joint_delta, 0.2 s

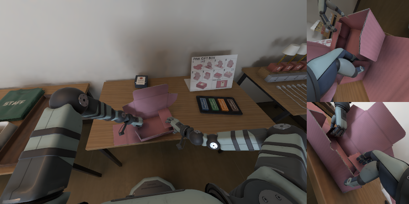R joints 77 62 50 124 -26 33 -109, 447 -157 881, 34 19 -92, 81 43 39, 67, tips 13 -1 104, 17 78 105, 3 78 105, -11 81 102. L joints 106 1 9 89 -24 -3 -88, 504 53 834, 23 7 -97, -3 100 6, 0, tips 12 -31 103, 17 -41 104, 5 -40 103, -10 -45 100. Torso joints 788. Base. Camera 129 -10 1517, 65 -7 -76, -11 -99 0

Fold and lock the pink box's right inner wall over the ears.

R512495501490531494526501t500501500i500501500m500501500r500499501 L486500499490500495500500t504470484i499514493m499506496r500499500 B500500500
